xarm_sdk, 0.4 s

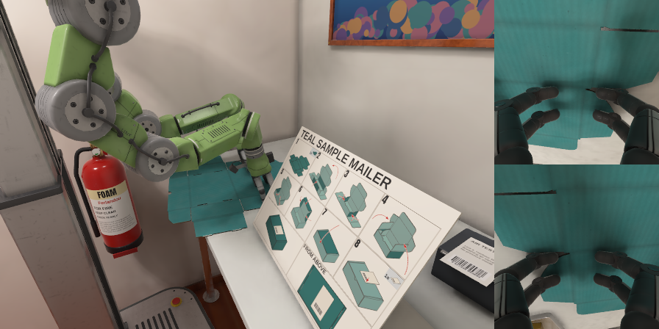R 472 -99 6, 23 3 -97, 31 94 10, 49, tips 18 -32 131, 18 32 131, -18 32 131, -18 -32 131. L 533 86 6, 17 -15 -97, 31 95 -10, 49, tips 18 33 131, 18 -32 131, -18 -32 131, -18 32 131. Base. Camera 16 -792 490, 45 79 -42, 85 -52 -7
right.set_servo_cartesian([471.8, -98.8, 5.9, 174.2, 12.0, 160.4])
right.set_gripper_position(327)
right.move_thumb(18.3, -32.2, 131.3)
right.move_index(18.4, 32.3, 131.4)
right.move_middle(-18.4, 32.3, 131.4)
right.move_ring(-18.4, -32.3, 131.4)
left.set_servo_cartesian([532.5, 86.1, 6.5, -174.4, 12.1, 163.2])
left.set_gripper_position(333)
left.move_thumb(18.3, 33.3, 131.3)
left.move_index(18.4, -32.1, 131.2)
left.move_middle(-18.4, -32.1, 131.2)
left.move_ring(-18.4, 32.1, 131.2)
base.move(0.0, 0.0, 0.0)

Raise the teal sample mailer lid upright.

right.set_servo_cartesian([463.4, -129.3, 4.3, 174.3, 11.9, 160.3])
right.set_gripper_position(341)
right.move_thumb(18.3, -34.1, 132.4)
right.move_index(18.4, 32.0, 131.6)
right.move_middle(-18.4, 32.0, 131.6)
right.move_ring(-18.4, -32.0, 131.6)
left.set_servo_cartesian([524.5, 55.3, 4.6, -174.0, 12.0, 163.3])
left.set_gripper_position(329)
left.move_thumb(18.3, 32.7, 131.7)
left.move_index(18.4, -32.1, 131.4)
left.move_middle(-18.4, -32.1, 131.4)
left.move_ring(-18.4, 32.1, 131.4)
base.move(0.1, 0.0, 0.0)
